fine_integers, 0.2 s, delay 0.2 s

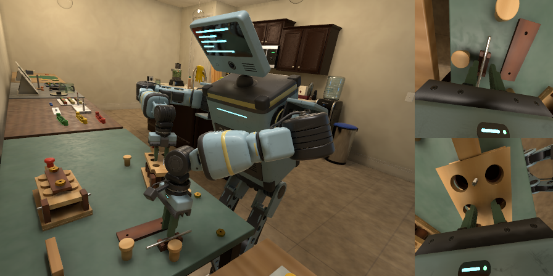R 379 -171 95, 5 -1 -100, -95 29 -5, 30. L 547 180 61, 14 -2 -99, -9 -100 0, 24. Base. Camera 831 620 512, -64 -71 -31, -76 64 10
37865,-17095,9548,-18452,25012,-622,2969,54703,18029,6132,31220,-1376,2178,2443,0,0,0

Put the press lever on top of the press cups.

37994,-17177,8923,-18727,25201,17,0,54690,18031,6127,31219,-1376,2178,2443,-4,0,0
